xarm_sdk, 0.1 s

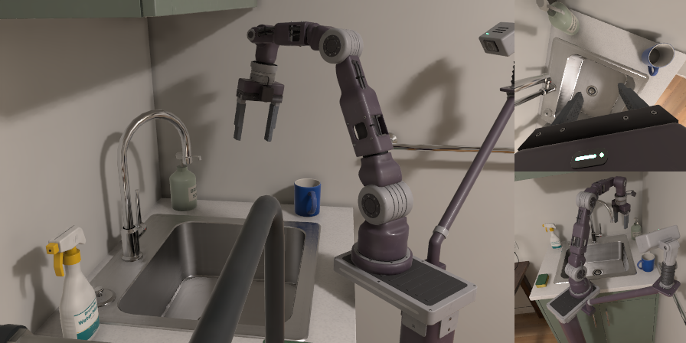R 527 41 1182, 9 15 -99, -18 -97 -16, 78. Camera -534 775 1520, 78 -54 -32, -58 -82 -2
arm.set_servo_cartesian([527.4, 41.5, 1181.9, -170.7, -3.4, -10.9])
arm.set_gripper_position(603)

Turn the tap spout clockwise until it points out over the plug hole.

arm.set_servo_cartesian([549.7, 71.1, 1181.7, -169.7, -9.7, 12.0])
arm.set_gripper_position(518)
